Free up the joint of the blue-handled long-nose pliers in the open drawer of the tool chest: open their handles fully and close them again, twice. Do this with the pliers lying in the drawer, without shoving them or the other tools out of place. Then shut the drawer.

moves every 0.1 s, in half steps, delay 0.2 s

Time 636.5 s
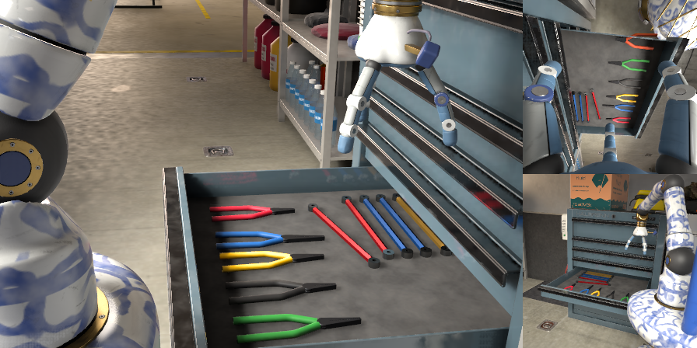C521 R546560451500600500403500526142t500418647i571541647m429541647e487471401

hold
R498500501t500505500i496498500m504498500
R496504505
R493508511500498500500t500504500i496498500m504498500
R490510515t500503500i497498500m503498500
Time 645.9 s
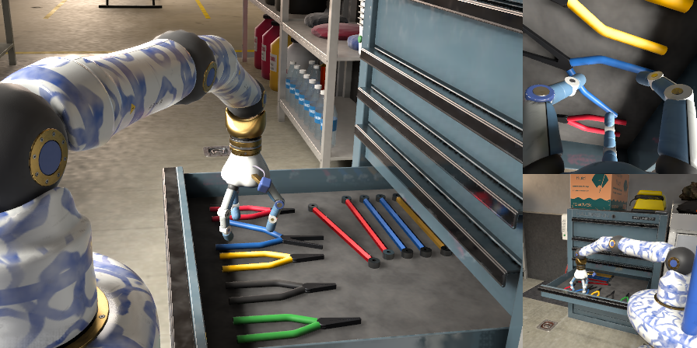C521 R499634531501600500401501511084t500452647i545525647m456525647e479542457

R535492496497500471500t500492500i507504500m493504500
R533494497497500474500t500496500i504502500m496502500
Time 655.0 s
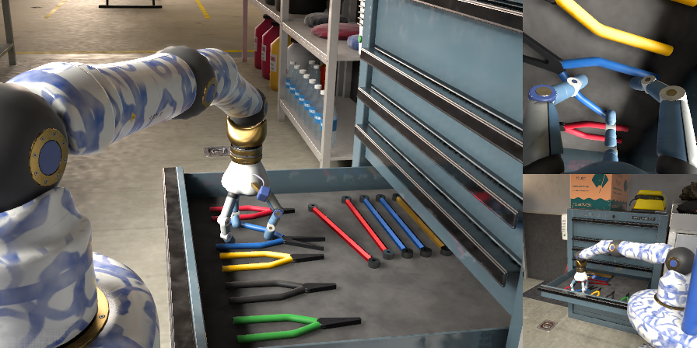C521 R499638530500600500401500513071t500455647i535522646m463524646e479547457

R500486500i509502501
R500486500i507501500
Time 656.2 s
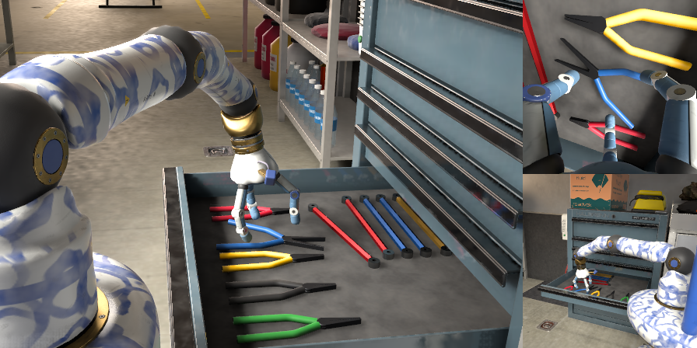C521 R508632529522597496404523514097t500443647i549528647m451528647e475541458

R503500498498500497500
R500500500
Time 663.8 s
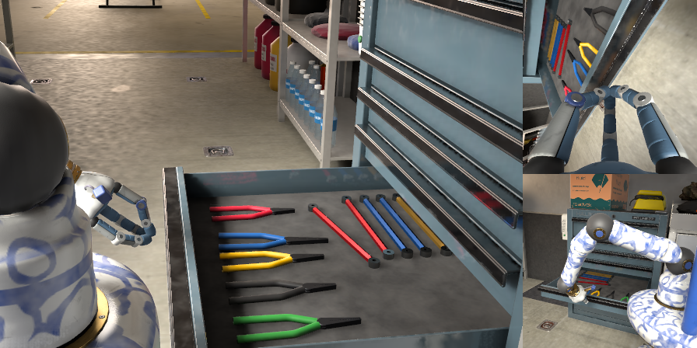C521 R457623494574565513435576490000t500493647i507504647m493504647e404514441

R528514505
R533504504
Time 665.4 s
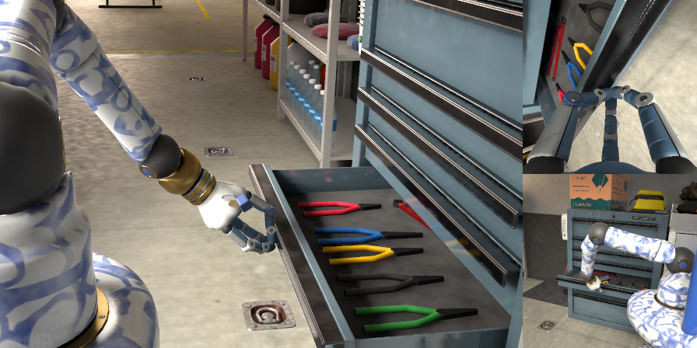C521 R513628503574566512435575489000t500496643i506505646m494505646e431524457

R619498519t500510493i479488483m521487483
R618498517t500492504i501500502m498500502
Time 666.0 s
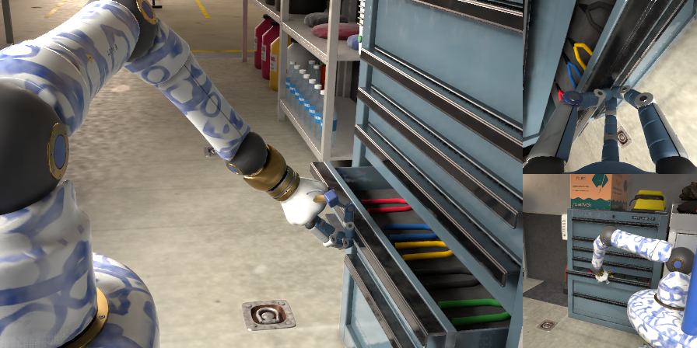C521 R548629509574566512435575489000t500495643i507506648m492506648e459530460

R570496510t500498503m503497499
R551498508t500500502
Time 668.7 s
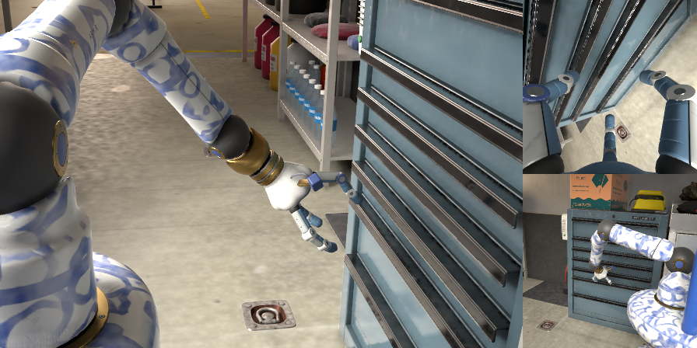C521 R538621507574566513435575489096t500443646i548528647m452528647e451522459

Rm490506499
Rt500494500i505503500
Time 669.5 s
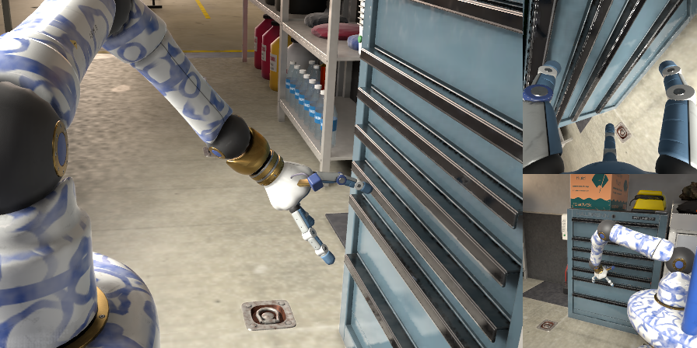C521 R538621507574566513435575489142t500418647i571542647m429541646e451522459

hold
hold
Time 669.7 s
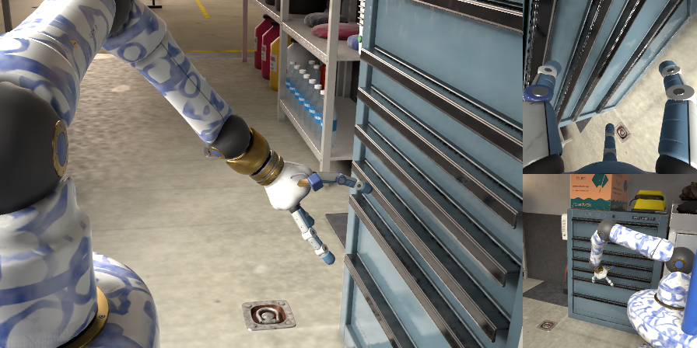C521 R538621507574566513435575489142t500418647i571541647m429541646e451522459

hold
hold
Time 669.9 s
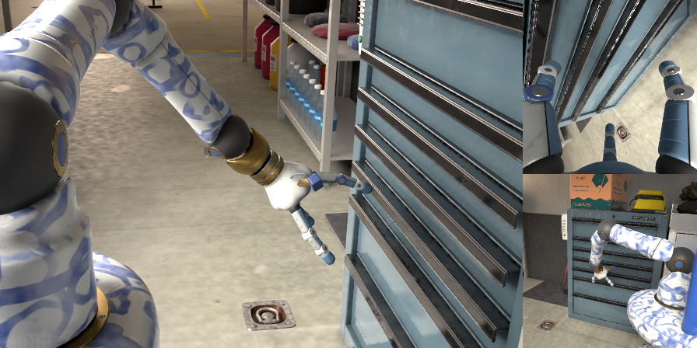C521 R538621507574566513435575489142t500418647i571541647m429541646e451522459

hold
hold
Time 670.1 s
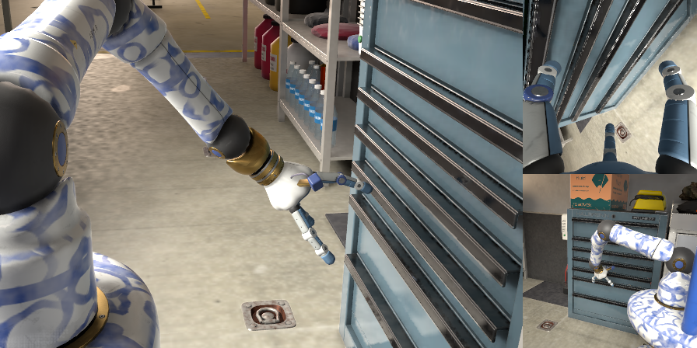C521 R538621507574566513435575489142t500418647i571541647m429541646e451522459

done
